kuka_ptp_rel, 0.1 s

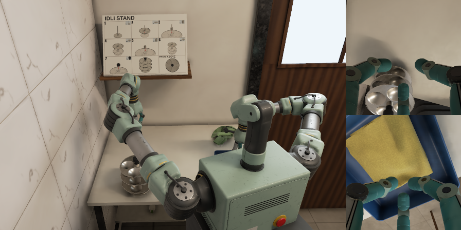R joints 103 52 -109 121 -117 95 -61, 418 -248 86, 0 -1 -100, 18 -98 1, 18, tips 0 -17 147, 14 8 146, -15 9 147. L joints 111 21 -115 52 -100 109 -68, 637 226 219, 0 0 -100, 52 -86 0, 39, tips 0 27 147, 24 -14 146, -24 -14 147. Torso joints 308. Base. Camera -492 425 959, 81 -28 -51, -34 -94 -2

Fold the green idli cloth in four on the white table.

R: PTP_REL {A1 0.03, A2 -0.05, A3 0.04, A4 0.05, A5 0.02, A6 0.04, A7 0.09}
R: GRIP(17.9)
L: PTP_REL {A1 0.02, A2 0.04, A3 0.01, A4 0.07, A5 0.00, A6 -0.01, A7 0.04}
L: GRIP(39.6)
